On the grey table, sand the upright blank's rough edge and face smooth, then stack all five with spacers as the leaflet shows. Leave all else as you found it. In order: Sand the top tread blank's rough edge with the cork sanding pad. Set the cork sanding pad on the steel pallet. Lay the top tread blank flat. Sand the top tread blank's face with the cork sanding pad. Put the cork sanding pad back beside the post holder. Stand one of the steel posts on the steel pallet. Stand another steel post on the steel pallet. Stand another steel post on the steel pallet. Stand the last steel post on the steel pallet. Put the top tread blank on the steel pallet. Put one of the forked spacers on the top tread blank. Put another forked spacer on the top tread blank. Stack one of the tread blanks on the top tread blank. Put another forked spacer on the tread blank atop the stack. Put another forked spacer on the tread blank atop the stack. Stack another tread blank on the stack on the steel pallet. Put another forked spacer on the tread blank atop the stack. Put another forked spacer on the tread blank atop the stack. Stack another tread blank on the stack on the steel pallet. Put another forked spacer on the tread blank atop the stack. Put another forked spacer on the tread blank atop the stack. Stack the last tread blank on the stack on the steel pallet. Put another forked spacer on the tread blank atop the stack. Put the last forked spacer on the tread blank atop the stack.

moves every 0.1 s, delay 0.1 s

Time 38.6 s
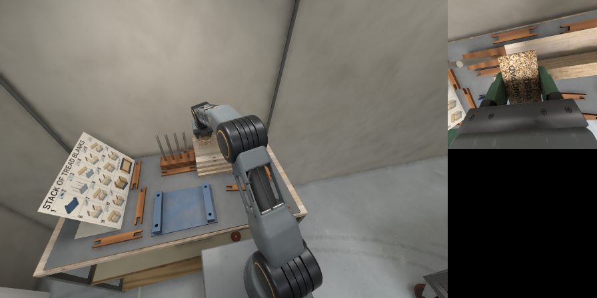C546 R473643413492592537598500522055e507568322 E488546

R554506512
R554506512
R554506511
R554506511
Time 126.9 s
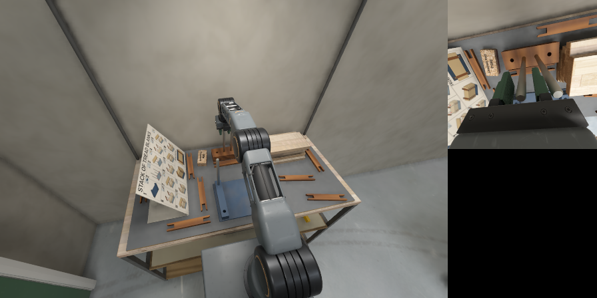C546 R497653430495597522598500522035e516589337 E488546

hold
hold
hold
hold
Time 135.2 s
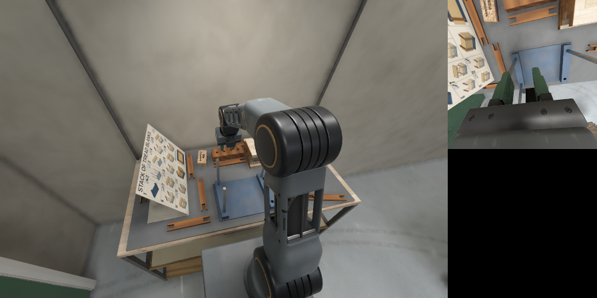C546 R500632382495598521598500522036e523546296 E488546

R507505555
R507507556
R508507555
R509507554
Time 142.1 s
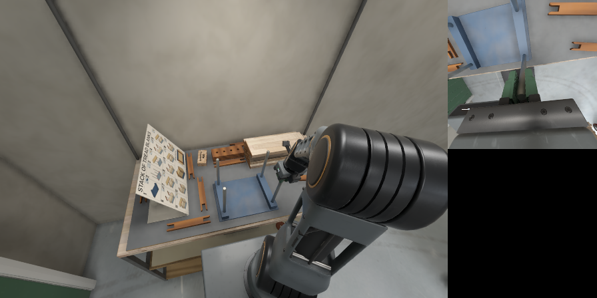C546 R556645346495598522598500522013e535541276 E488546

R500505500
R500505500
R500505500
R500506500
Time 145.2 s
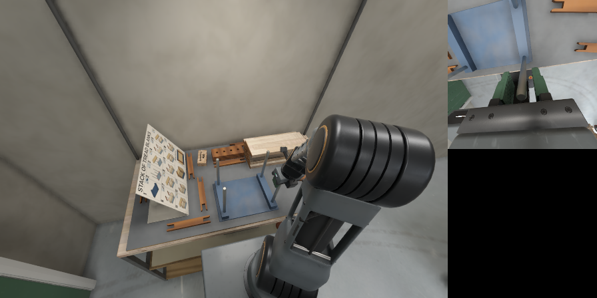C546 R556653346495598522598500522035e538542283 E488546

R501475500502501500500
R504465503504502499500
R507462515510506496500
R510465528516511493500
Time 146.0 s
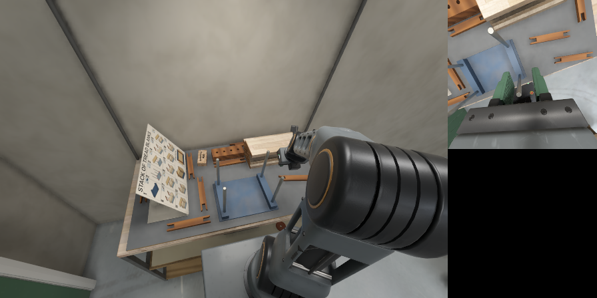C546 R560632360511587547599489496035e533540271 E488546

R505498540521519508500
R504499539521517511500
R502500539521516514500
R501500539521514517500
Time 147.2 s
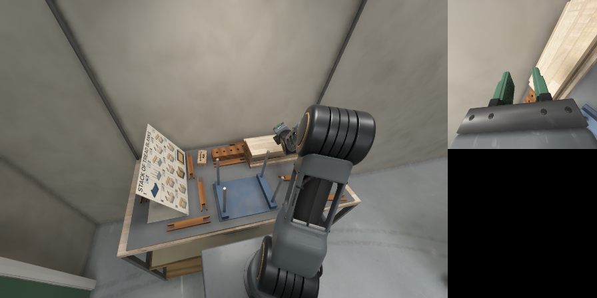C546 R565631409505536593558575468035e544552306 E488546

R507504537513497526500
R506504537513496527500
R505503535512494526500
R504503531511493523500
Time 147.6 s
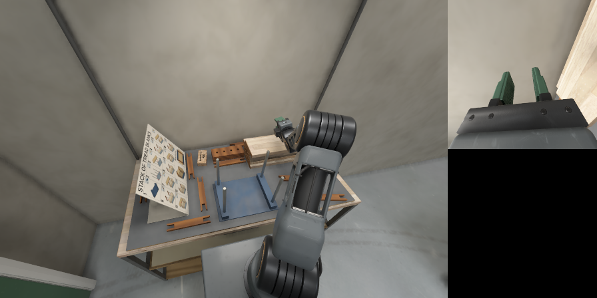C546 R567631425491516598525596486035e550564319 E488546

R503502522508494517500
R502502513506495510500
R501501505503497505500
hold
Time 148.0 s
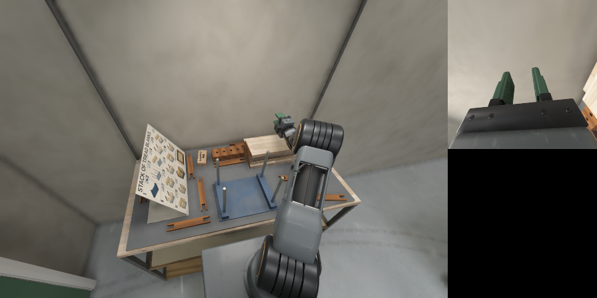C546 R568632435480501598501600499035e555575327 E488546

hold
R500500500
B499500500
B492500500
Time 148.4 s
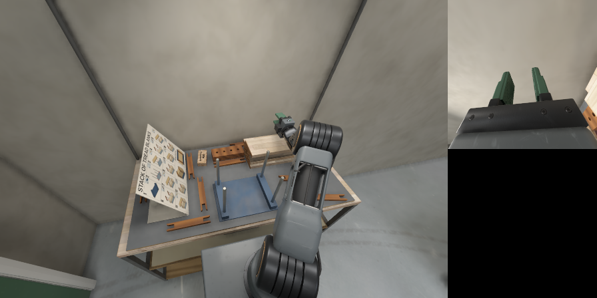C546 R568632435479500598499600500035e555576327 E488546

B478500500
B463500500
B452500500
B444500500
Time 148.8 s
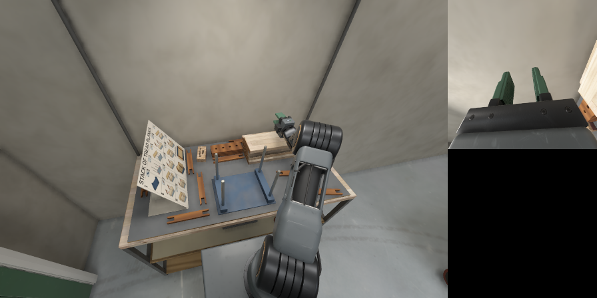C546 R568632435479500598499600500035e555576330 E488546

B441500500
B444500500
B451500500
B462500500
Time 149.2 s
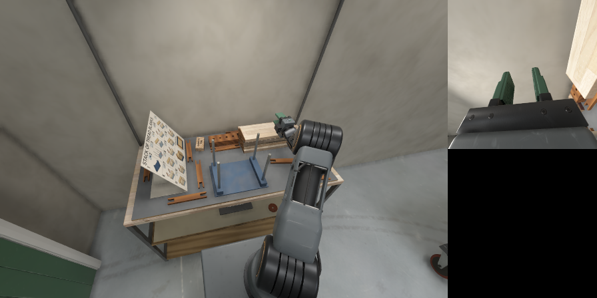C546 R568632435479500598499600500035e555576331 E488546

B477500500
hold
hold
hold
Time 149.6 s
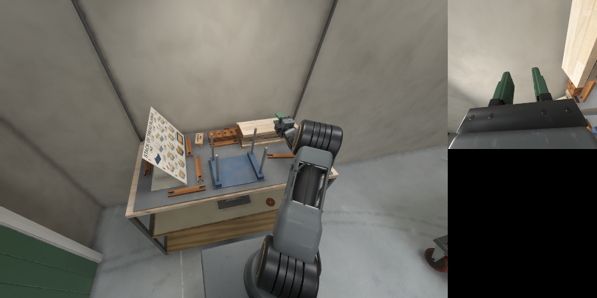C546 R568632435479500598499600500035e555576327 E488546

hold
hold
R500504500e500503500
R500510500e500510500
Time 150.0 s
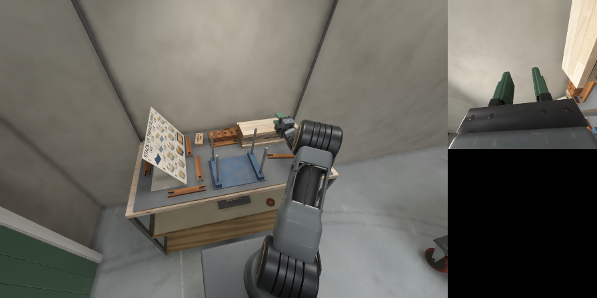C546 R568632435479500598499600500035e555576327 E488546

R500518500e500518500
R500524500e500523501
R500527500e501525502
R500525500e501524502
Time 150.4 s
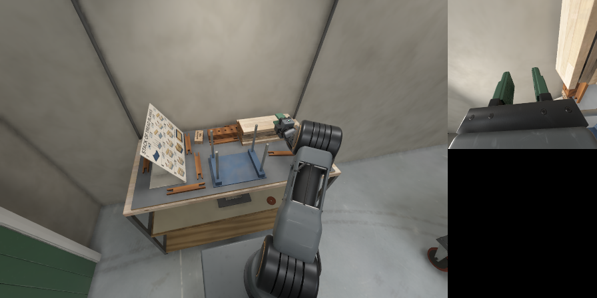C546 R568633435479500598499600500035e555575328 E488546

R500521500e500521500
R500519500e500520500
R500520500e500520500
R500519500e500519500
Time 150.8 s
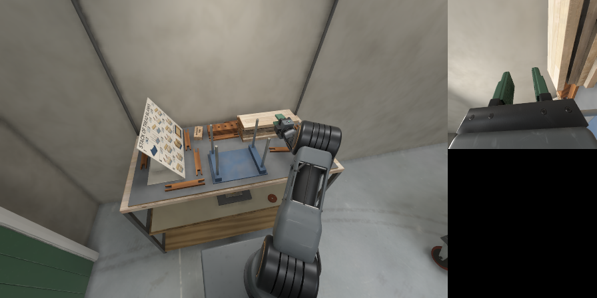C546 R568634435479500598499600500035e556576328 E488546

R500514500e499516498
Re499509497
hold
hold
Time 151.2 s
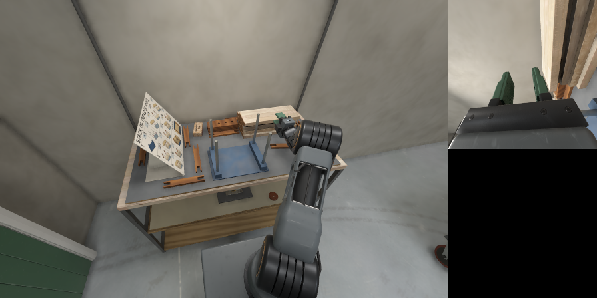C546 R568631435479500598499600500035e555576328 E488546

hold
hold
R501507503500500500519
R502515507
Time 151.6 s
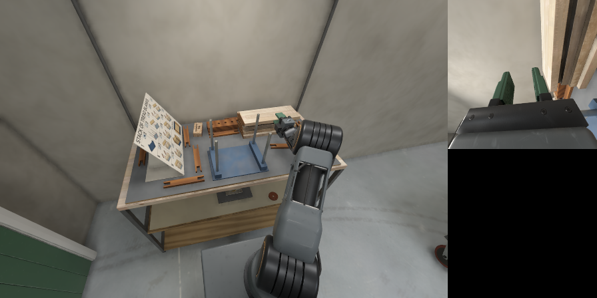C546 R568632435479500598499600500035e555576328 E488546

R504528513500499500500
R506536518
R506542522
R505540523500500499500
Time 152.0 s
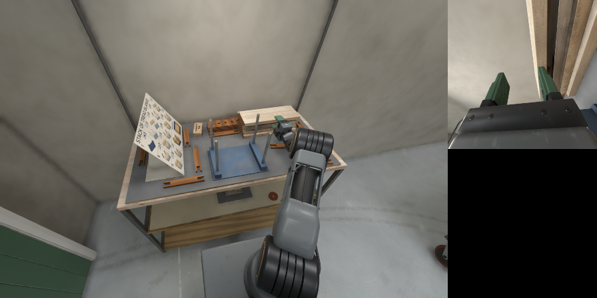C546 R570644442478500598499600500054e557587333 E488546

R501528520
R499514516
R498504510
hold
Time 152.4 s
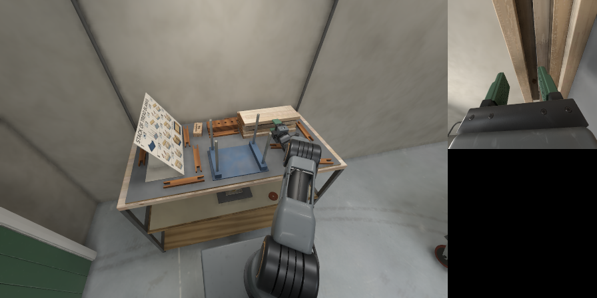C546 R571654450478500598500600500054e558602338 E488546

hold
hold
hold
R500499505
R500498510
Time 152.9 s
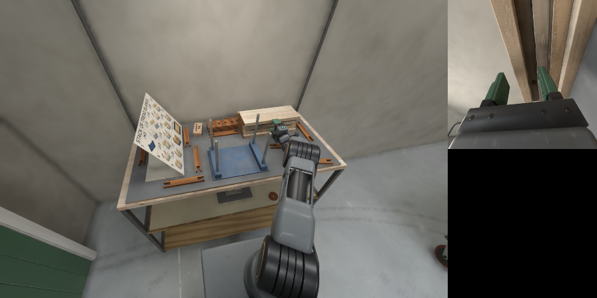C546 R571654450478500598500600500054e558603338 E488546

R499499516
R498499518
R498499517
R499498513
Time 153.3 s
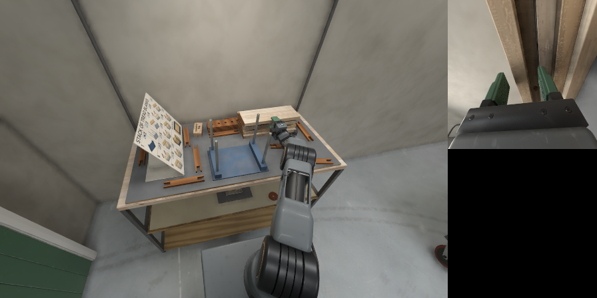C546 R570654456478500598500600500054e557609339 E488546

R499499507
hold
R500500500
R501500500500500500460
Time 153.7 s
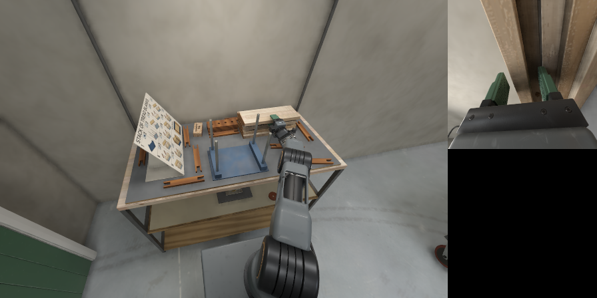C546 R570653460478500598500600500054e556614340 E488546

R500500500500500500460
R500500500500500500460
R500500500500500500460
R500500500500500500460
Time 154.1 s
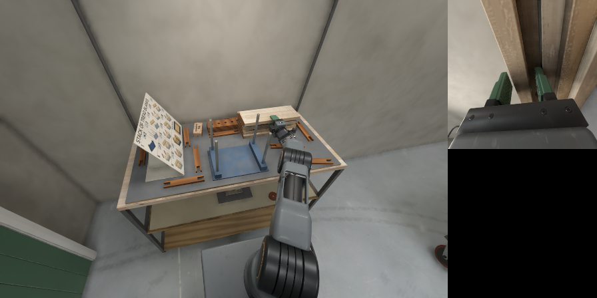C546 R570653460478500598500600500039e556614340 E488546

R500500500500500500465
hold
hold
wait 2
R500494500
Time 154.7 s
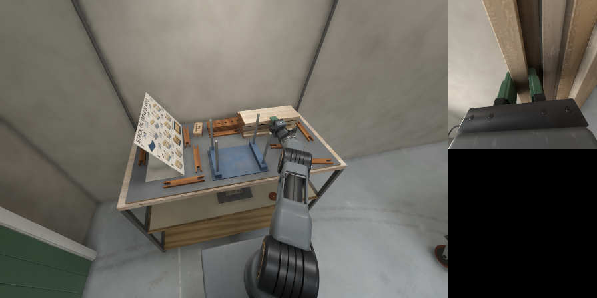C546 R570653460478500598501600500024e556614340 E488546

R500485499
R499468497
R498451494
R496443489
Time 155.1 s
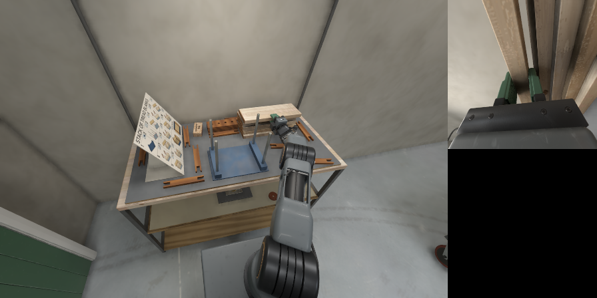C546 R570645458479502598500600498024e556607339 E488546

R494444484
R491444479501500500500
R488447475
R485450471
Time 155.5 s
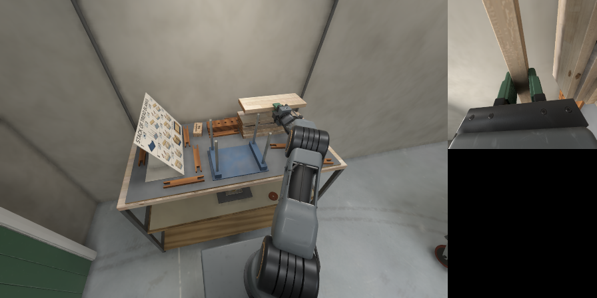C546 R567624451479503598500600497024e554585333 E488546

R482455467501499500500
R478460464
R474467461501500500500
R470477459501500500500
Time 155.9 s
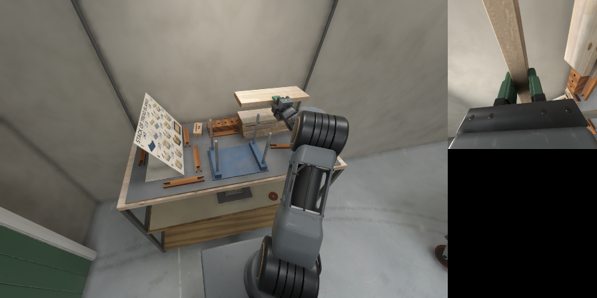C546 R559607436479504598501600496024e548564320 E488546

R466486458500499500500
R463495458
R461502459501500500500
R461507460501500500500
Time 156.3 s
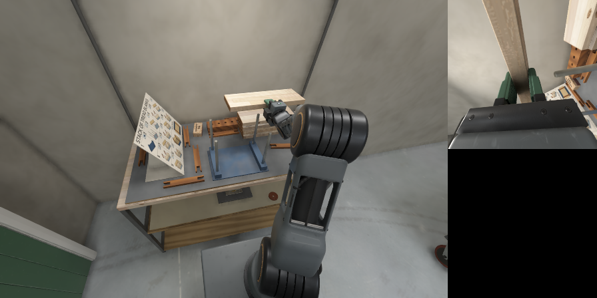C546 R544603418479506598501600494024e541551305 E488546

R461509461500499500500
R461510461
R461509461501499500500
R464505463
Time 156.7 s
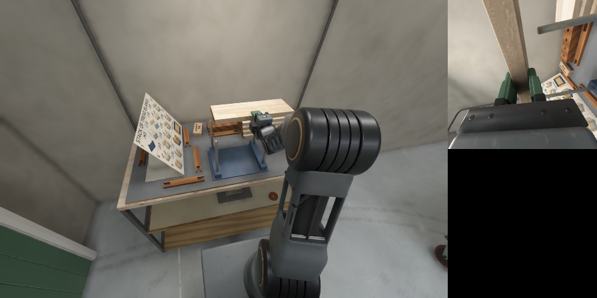C546 R528608401479508597501600492024e534545294 E488546

R468501467
R479502477
R490505489
R498505498501500500500
